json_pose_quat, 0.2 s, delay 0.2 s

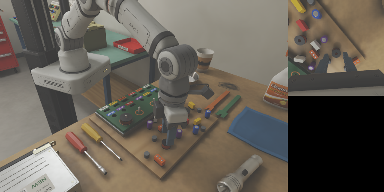R 670 -331 57, 0 -1 -100, 53 -85 1, 39. Camera 743 -713 443, -30 77 -55, 92 38 2
{"arm": {"position": [0.670, -0.331, 0.057], "rotation": [0.004, 0.962, 0.275, 0.000], "gripper": 0.039}}

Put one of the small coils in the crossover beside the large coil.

{"arm": {"position": [0.669, -0.333, 0.029], "rotation": [0.003, 0.960, 0.279, -0.001]}}
